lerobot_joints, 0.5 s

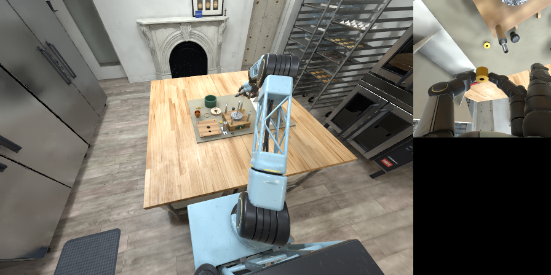R joints 24 52 2 68 -11 34 -70, 935 -398 1111, 37 -25 -90, 57 82 0, 23, tips 0 -24 175, 30 108 170, 0 22 177, -30 95 176. Torso joints 647. Base. Camera 15 186 1794, 62 -14 -77, -22 -98 0
{"j1.pos": 23.9, "j2.pos": 52.4, "j3.pos": 1.5, "j4.pos": 68.4, "j5.pos": -11.0, "j6.pos": 33.8, "j7.pos": -70.5, "grip.pos": 15, "thumb_x.pos": 0.0, "thumb_y.pos": -24.4, "thumb_z.pos": 175.2, "index_x.pos": 30.3, "index_y.pos": 108.5, "index_z.pos": 170.0, "middle_x.pos": 0.0, "middle_y.pos": 21.7, "middle_z.pos": 177.3, "ring_x.pos": -30.3, "ring_y.pos": 94.8, "ring_z.pos": 175.7, "t1.pos": 647.2, "forward.pos": 0.0, "left.pos": 0.0, "turn_left.pos": 0.0}

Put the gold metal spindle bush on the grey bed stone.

{"j1.pos": 27.3, "j2.pos": 38.4, "j3.pos": 9.3, "j4.pos": 85.9, "j5.pos": -11.2, "j6.pos": 30.5, "j7.pos": -80.9, "grip.pos": 5, "thumb_x.pos": 0.0, "thumb_y.pos": -17.2, "thumb_z.pos": 173.2, "index_x.pos": 30.3, "index_y.pos": 108.7, "index_z.pos": 170.1, "middle_x.pos": 0.0, "middle_y.pos": 9.2, "middle_z.pos": 173.3, "ring_x.pos": -30.3, "ring_y.pos": 94.9, "ring_z.pos": 175.6, "t1.pos": 647.2, "forward.pos": 0.2, "left.pos": 0.0, "turn_left.pos": 0.0}
